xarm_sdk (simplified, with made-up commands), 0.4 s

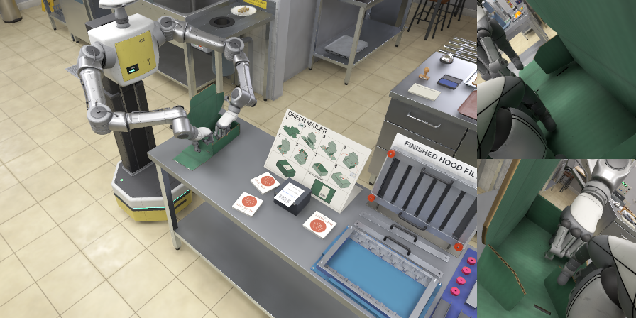R 661 -50 52, 0 12 -99, 2 99 12, 39, tips 13 13 128, 17 88 129, 7 47 80, -11 43 71. L 636 99 5, 0 -8 -100, -5 100 -8, 18, tips 16 -27 120, 17 -77 123, 7 -47 80, -11 -43 71. Base. Camera 1724 -944 1245, -50 54 -68, 73 68 -1
right.set_servo_cartesian([661.1, -50.2, 51.6, 173.3, -0.1, 178.7])
right.set_gripper_position(317)
right.move_thumb(13.0, 12.9, 128.0)
right.move_index(17.1, 88.4, 128.9)
right.move_middle(6.9, 47.1, 80.0)
right.move_ring(-10.8, 43.3, 71.0)
left.set_servo_cartesian([636.2, 99.1, 4.9, -175.6, -0.3, -177.0])
left.set_gripper_position(151)
left.move_thumb(16.1, -27.3, 120.1)
left.move_index(17.0, -77.0, 123.3)
left.move_middle(6.8, -46.7, 80.0)
left.move_ring(-10.6, -43.4, 71.2)
base.move(0.0, 0.0, 0.0)

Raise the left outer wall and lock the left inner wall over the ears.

right.set_servo_cartesian([652.9, -91.7, 63.5, 170.5, -0.2, 181.7])
right.set_gripper_position(320)
right.move_index(16.1, 89.5, 128.9)
right.move_middle(6.9, 47.1, 80.1)
right.move_ring(-10.5, 44.1, 71.5)
left.set_servo_cartesian([634.9, 99.3, -14.8, -175.0, -0.3, -177.2])
left.set_gripper_position(287)
left.move_thumb(13.0, -11.8, 127.1)
left.move_index(16.5, -78.2, 124.0)
left.move_middle(6.7, -46.5, 80.6)
left.move_ring(-10.6, -43.4, 71.3)
